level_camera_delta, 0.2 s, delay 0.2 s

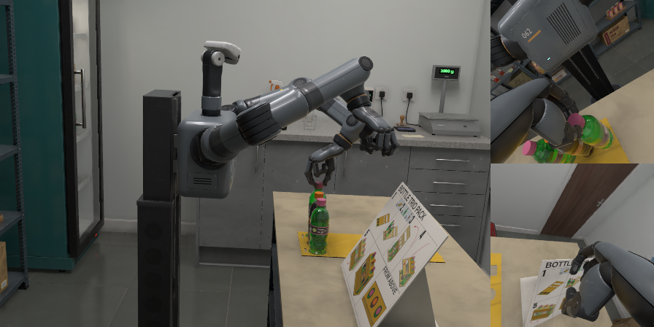R 374 325 1490, 0 100 0, 69 0 -72, 12, tips 17 27 107, 26 66 109, 6 44 75, -13 40 67. L 261 475 1747, 0 100 0, 100 0 9, 19, tips 17 -28 123, 25 -65 125, 6 -63 125, -14 -43 56. Base. Camera 663, 1 24 97, 100 -4 0

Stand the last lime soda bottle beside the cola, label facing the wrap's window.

R500500501500500500501t500500500i500500500m500500500r500500500 L496502496500507500485t503477492i499513496m500510495r500501500 B500500500
